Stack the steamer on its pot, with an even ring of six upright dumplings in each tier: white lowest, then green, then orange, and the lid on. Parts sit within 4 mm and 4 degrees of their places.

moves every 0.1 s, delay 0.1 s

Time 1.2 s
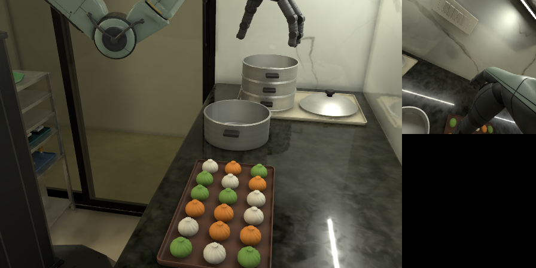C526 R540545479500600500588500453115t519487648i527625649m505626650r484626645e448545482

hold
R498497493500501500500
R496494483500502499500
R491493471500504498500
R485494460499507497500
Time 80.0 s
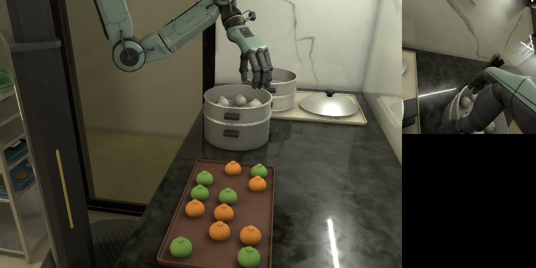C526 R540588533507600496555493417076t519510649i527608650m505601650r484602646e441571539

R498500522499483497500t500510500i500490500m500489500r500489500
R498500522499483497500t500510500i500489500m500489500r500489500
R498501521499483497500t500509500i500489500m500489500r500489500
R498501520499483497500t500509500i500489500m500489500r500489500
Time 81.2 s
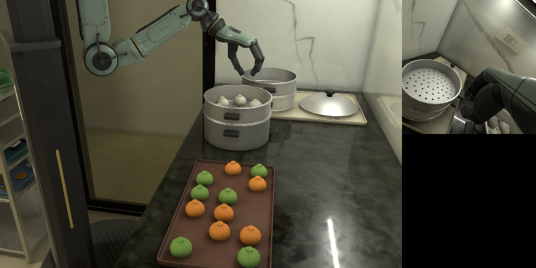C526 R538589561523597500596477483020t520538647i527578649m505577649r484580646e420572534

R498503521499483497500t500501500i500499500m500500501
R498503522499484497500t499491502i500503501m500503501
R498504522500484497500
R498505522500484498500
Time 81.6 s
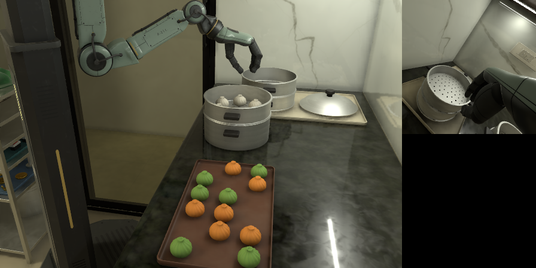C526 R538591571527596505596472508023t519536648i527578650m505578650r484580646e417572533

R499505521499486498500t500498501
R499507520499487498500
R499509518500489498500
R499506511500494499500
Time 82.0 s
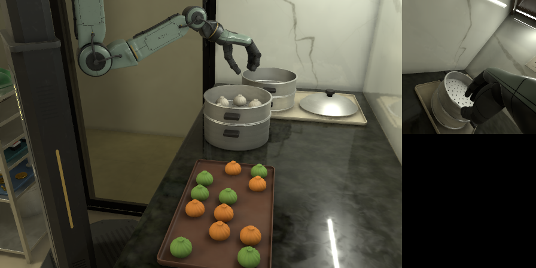C526 R537594580529595509591470527026t519534649i527579650m505579650r484580646e417572533

hold
hold
hold
R500510499
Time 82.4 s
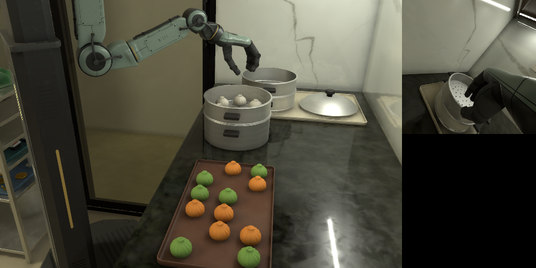C526 R537594581529595509591470529026t519534649i527579650m505579650r484580646e417572533

R500521500
R500525500
R500524500
R500519500
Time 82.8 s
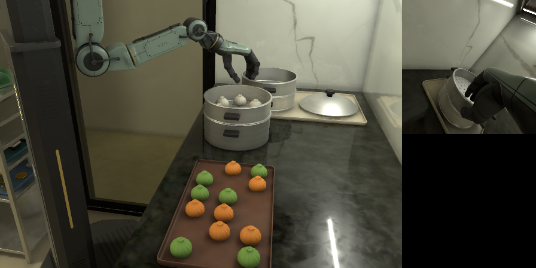C526 R537604581529595509591470529026t519534649i527579650m505579650r484580646e415572532

R500513500
R499506500
R499502499
hold
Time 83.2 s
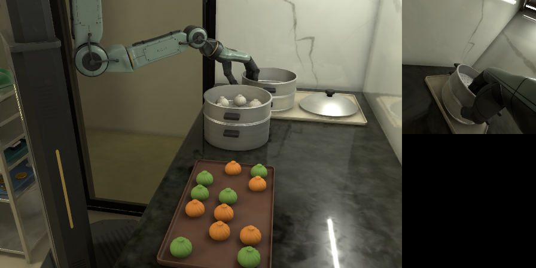C526 R537608581529595509591470529026t519534649i527579650m505579650r484580646e414572532

R500500500
Rt500502500i500499500m500498500r500498500
Rt500506500i500495500m500495500r500495500
Rr500495500
Rt500505500i500495500m500495500r500495500
Rt500505500i500495500m500495500r500495500
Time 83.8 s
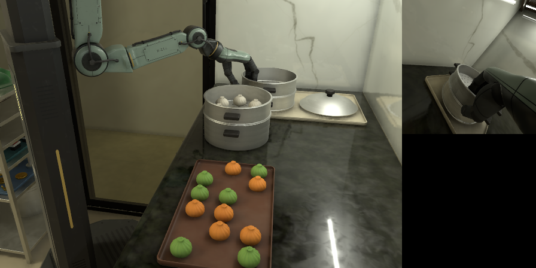C526 R537608581529595509591470529016t519539649i527574650m505574650r484575646e414572532

Rt500505500i500495500m500495500r500495500
Rt500505500i500495500m500495500r500495500
Rt500505500i500495500m500495500r500495500
Rt500501500i500495500m500495500r500495500
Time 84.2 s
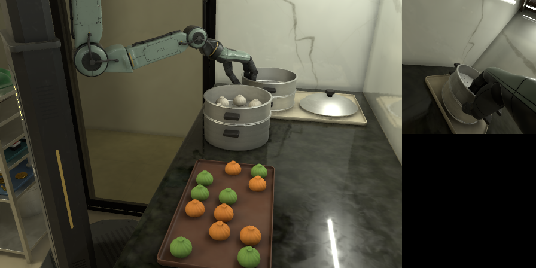C526 R537608581529595509591470529006t519544649i527569650m505568650r484569646e414572532

Ri500500499m500495500r500497500
Rt501508497i500496498m500499499r500498499
Rt502519494i500491497m500498498r500497499
R500500500t503528489i499485495m501496497r500496498
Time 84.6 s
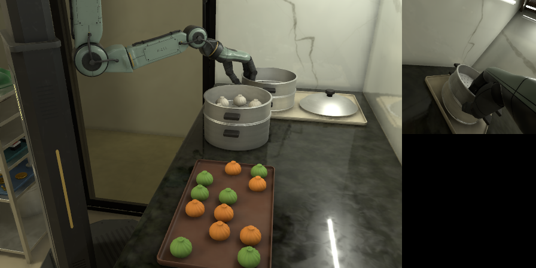C526 R537608581529595509591470529002t520544649i527568650m505564650r484567646e414572532

Rt503529489i499484494m501494497r501495498
Rt503528488i499483493r501494498
Rm500494497
hold
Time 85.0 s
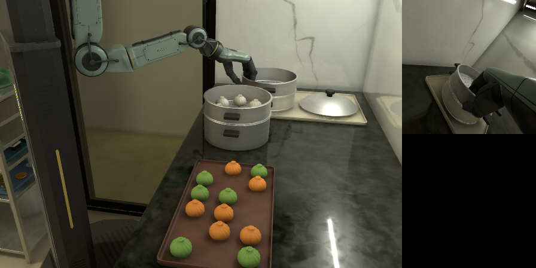C526 R537608581529595509591470529000t520547649i528567650m505563649r484567646e415572532

Rt502527489
hold
R500499500
R500494500e499495500
R500486500e499486500
R500480500e499480500
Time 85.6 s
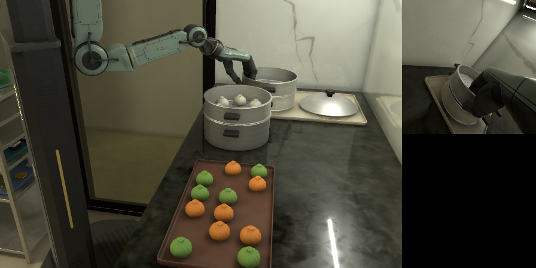C526 R537605581528595509591470529000t520547649i528568650m505563649r484567646e415569532

R500478500e499479500
R500482500501499499500e498482500
R500490500e498490500
R499497499500500499500
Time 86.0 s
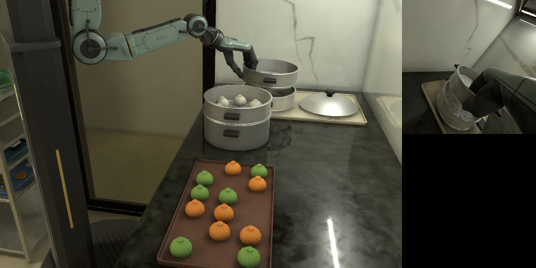C526 R537598581528595510591470529000t520547649i528568650m505563649r484567646e415562532

hold
Rm500495498r501494497
hold
hold
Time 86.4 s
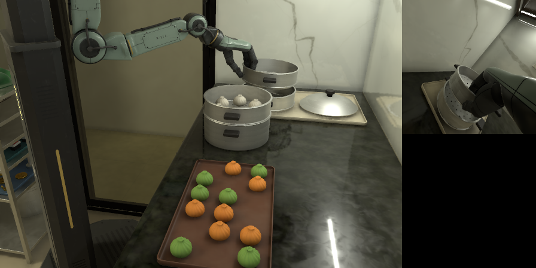C526 R537598581529595510591470529000t520547649i528568650m505563649r484566646e414562532

R502494498
R504486495
R508481486
R511479475500501499500
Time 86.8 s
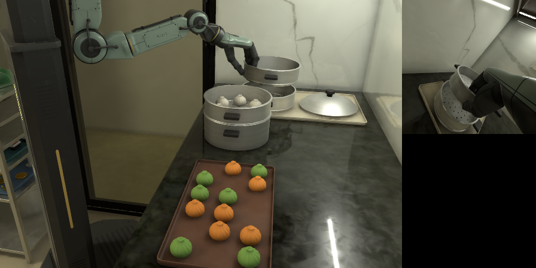C526 R539593578529595510591470529000t520547649i528568650m505563649r484567646e416562533

R509479464
R503479456500501500500
R495481452500502500500
R488484451
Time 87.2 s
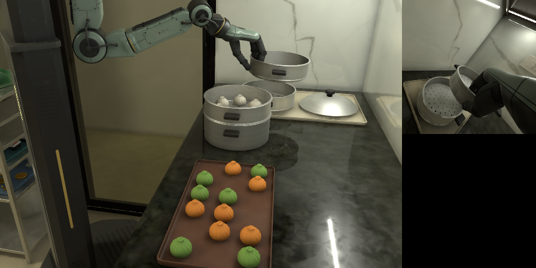C526 R540584559529595510591470527000t520547649i528568650m505563649r484566646e415562535

R480487452499502500500
R475489455t501527489i499482493m501496498
R472491458
R470493461499502500500
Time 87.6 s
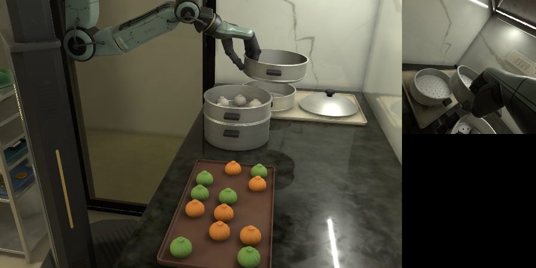C526 R530579539529595509592470526000t520547649i528568650m506563649r484566646e408561539

R468494465
R468495468
R468497470499501501500
R468498473
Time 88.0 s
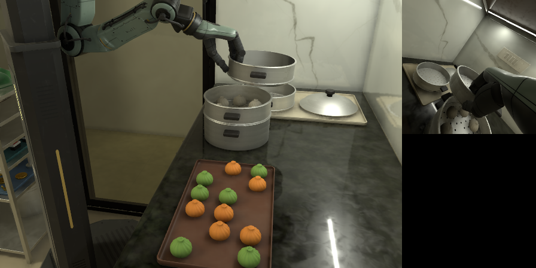C526 R516576524529595508592470524000t520547649i528568650m506563649r484566646e403559547

R469499475500501500500
R471502478
R474504483500501501500
R483504490
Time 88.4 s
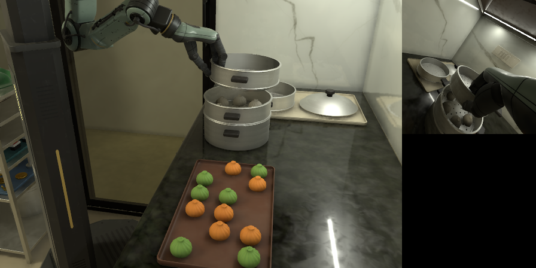C526 R504577514529595508592470523000t520547649i528568650m506563649r484566646e403558556

R494502496
hold
hold
R499507500500499502500
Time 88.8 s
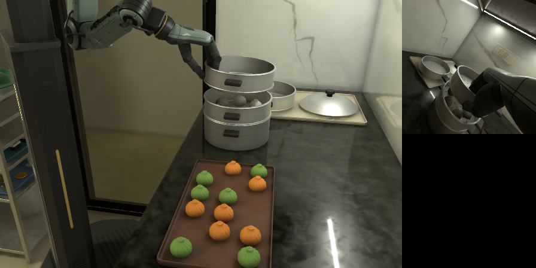C526 R502577513528596508593471523000t520547649i528568650m506563649r484566646e404558557

R499514499501498503500
R500513499
R500508499500499500500
R499506500
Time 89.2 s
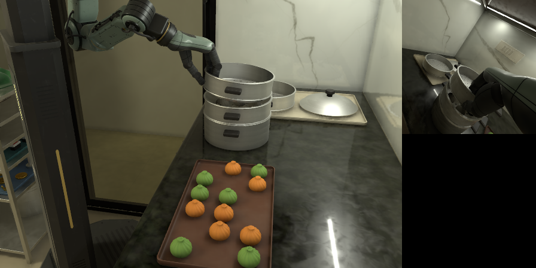C526 R502583512525597509593474525000t520547649i528568650m506563649r484566646e405558556

R500506501
R501505501500500498500
R501505500
R500507499500500497500
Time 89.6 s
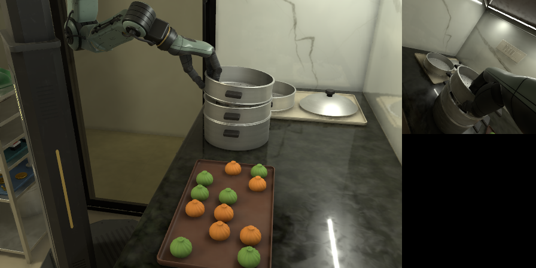C526 R502586513525596509593473525000t520547649i528568650m506563649r484566646e404558557

R499509500500501496500
R498509501500501496500
R498507500500500496500
R498504500
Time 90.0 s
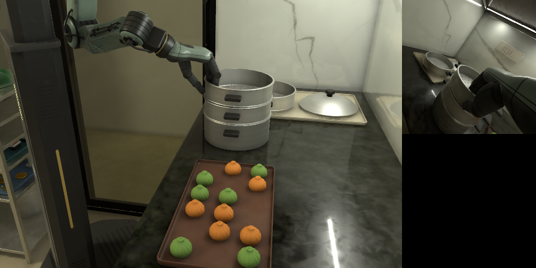C526 R502589513531595509591468525000t520547649i528568650m506563649r484566646e403557560

hold
R500501500
Rt500526489i498481492m500497499
R500499500
hold
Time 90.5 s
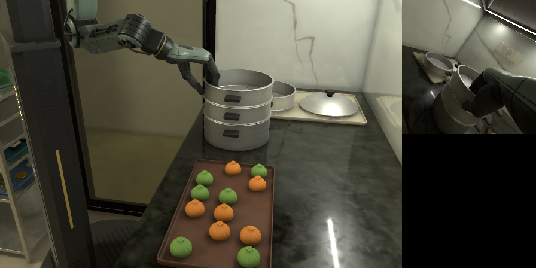C526 R502589513531595509591468525000t519547649i526568650m506563649r484566646e403557560

R500500500500500499500
hold
R500499500
hold
hold
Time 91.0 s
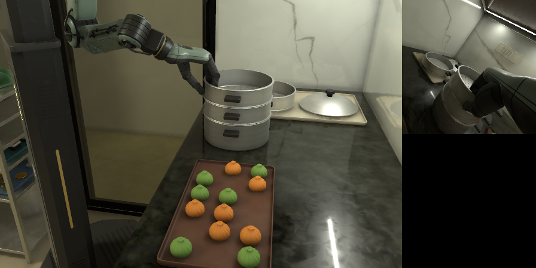C526 R502589513531595509591467525000t519547649i525568650m506563650r484566646e403557560

hold
Rt501525490
R500500500500500500500t500512496i501491497m500499499r500497499
Rt500499500i500500501m500501500r500501500
Ri500501500
Rm500501500r500501500
Rt500500499i500500499m500501500r500501500
Rt500499500i500501500m500502500r500502500
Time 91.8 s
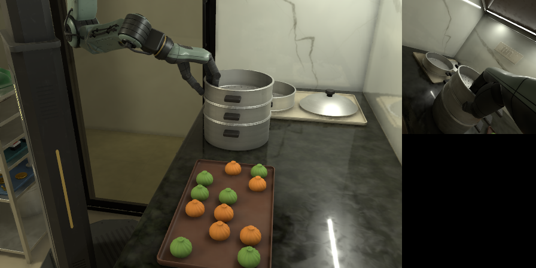C526 R502589513531595509591467525004t519545649i525570651m506565650r484568646e403557560

Rt500495500i499505499m500506500r500505500
Rt500491500i501509499m500510500r500508500
Rt500489500i501510499m500512500r500510500
Ri502507500m500509500
Ri501502500
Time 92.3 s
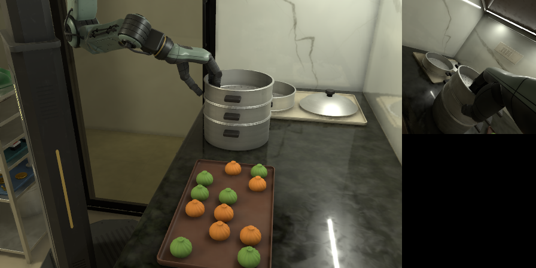C526 R502589513531595509591467525023t519535649i526579650m506576650r484577646e403557560

hold
R500493500
R500482500500500501500
R500471500
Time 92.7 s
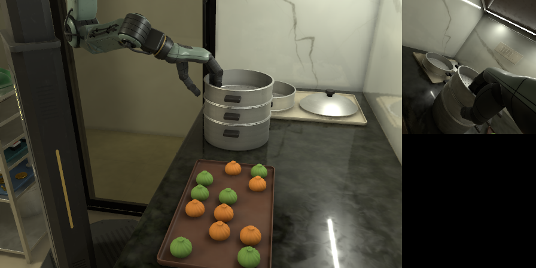C526 R502587513531595509591468525028t519533649i527580650m506579650r484580646e403557560

R500464500
R500471500
hold
R500498500
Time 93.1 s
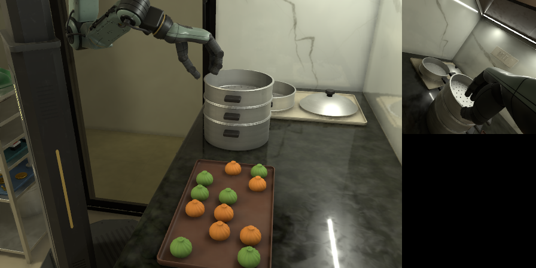C526 R502574512531595508592468525028t519533649i527580650m506579650r484580646e405558557

hold
hold
Rt500498500i500503501m500499500
Rt500488502i499515503m500490493r500493496
Rt500472502i496527502m501478472r501477479
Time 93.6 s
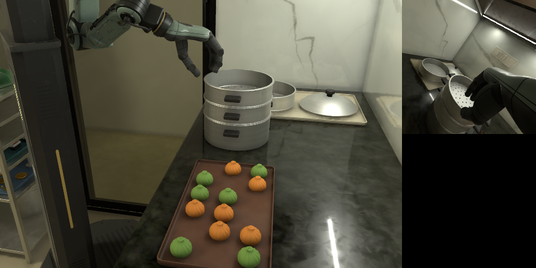C526 R502574513531595509591468525032t519530649i527584651m506577648r484578645e405558557

Rt500461500i494537499m502477454r502467454
Rt501469498i494528497m502486454r502477443
Rt501480496i497518496m501495472r502491460
Rm500498490r501502481
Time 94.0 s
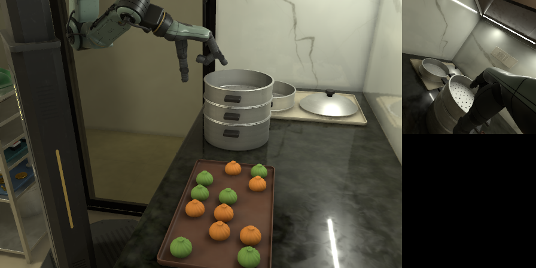C526 R502574513531595509591468525078t520491649i520622649m508553596r486546587e405558557

Rt500496499m500499494r500502493
Rt500501500i499500500
R500497495500499500500t499508501i499496501
R500491487499498501500t500512501i500492501
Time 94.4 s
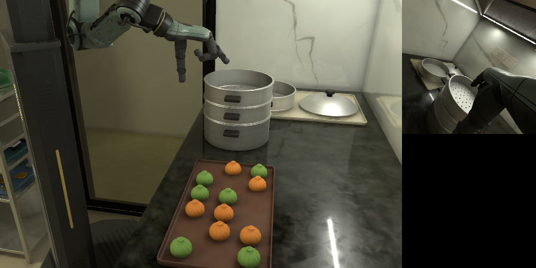C526 R501574512531595509591468525079t520490648i519624649m508552590r487548580e406559556

R501492478499497501500t500512500i500490501
R501498471498496502500t500511500i500490500
R501504468498495503500t500511500i500490500
R500507468498494503500t500511500i500490500
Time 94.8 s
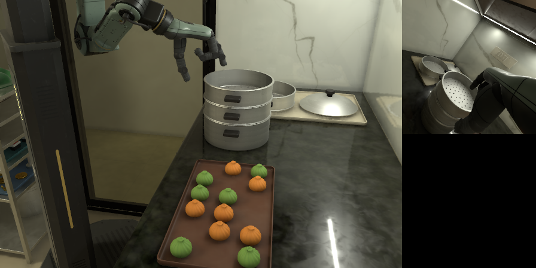C526 R502573500528596508590471532057t520505649i520610650m508552590r486548580e416561546

R500508469497494502500t500511500i500490500
R500509470497494503500t500511500i500489500
R500511470497494503500t500511500i500489500
R501512470496494503500t500502500i500489500
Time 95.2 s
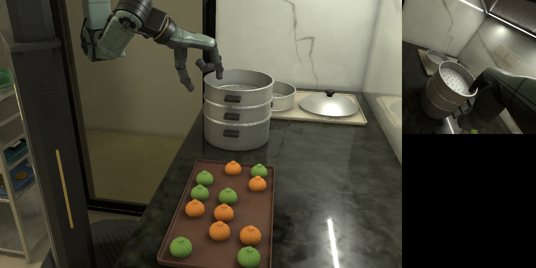C526 R502577486524597507588475541037t520519649i520597650m508552590r486548580e424562534

R501513471496494503500t500502500i500495500
R500514471496493503500t500502500i500496500
R500515471496493503500t500504500i500496500m500500499
R501516472496494503500t501515498i502485498m500500497r500500497
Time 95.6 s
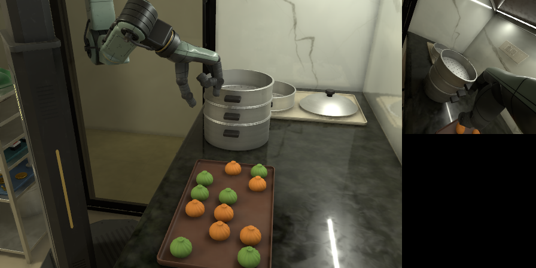C526 R502584473519598504584481552030t520522649i520590650m508552590r486548580e430561522

R501517473496494503500t500501500i500499500m501500500r500500501
R500518474497493503500i499503500m500500501r500500501
R500519475497493503500
R500520476496494503500
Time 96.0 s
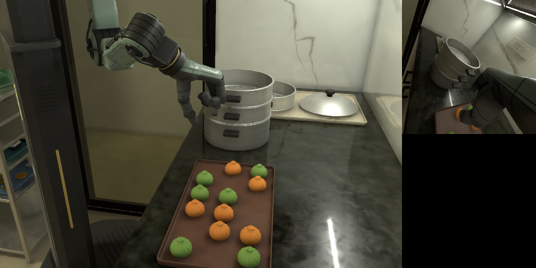C526 R502592461515599502578487561028t520524648i520589650m508552589r486548580e435559512

R500522477496495503500
R500523478496495503500
R500525481497494502500
R500527484497495502500
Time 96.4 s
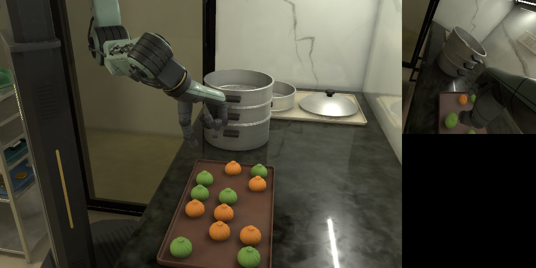C526 R502603451511599498573493568029t519523649i520589650m508552590r486548580e439556504

R500527488497496502500
R501527493497496502500
R500520497
R500508499
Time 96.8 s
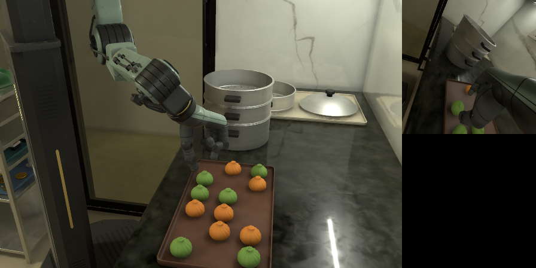C526 R502614447508600496569497572029t519523649i520589650m508552590r486548580e441555500

hold
hold
R500501500
R500512500
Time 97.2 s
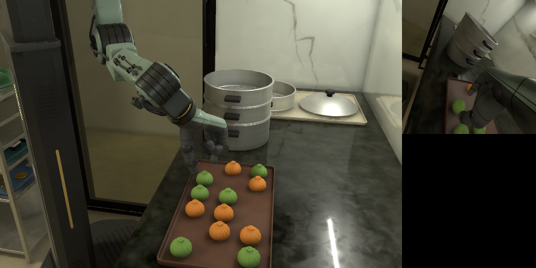C526 R502615447509600495569498572029t519523649i520589650m508552590r486548580e441555501

R500521500
R500521500
R500516500
R499508500
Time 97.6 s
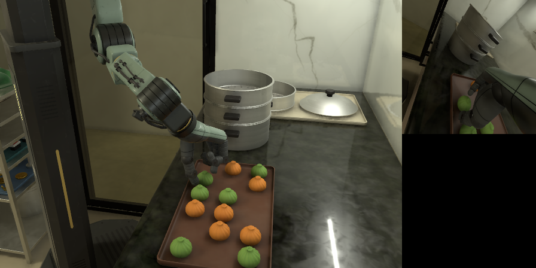C526 R502623447508600495569497572029t519523649i520589650m508552590r486548580e441554500

hold
R500500501
hold
hold
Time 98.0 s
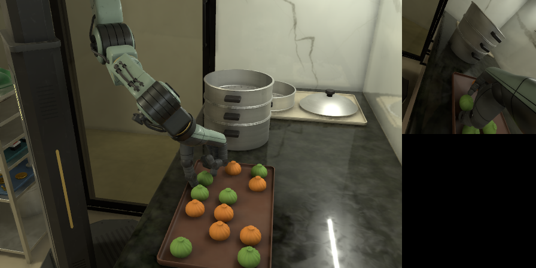C526 R502624447509600495569498572029t519523649i520589650m508552590r486548580e441554500

hold
Rt500504500i500497500
Rt500507500i500494500
Rt500510500i501491500
Rt500511500i501489500
Rt500500499i500499500
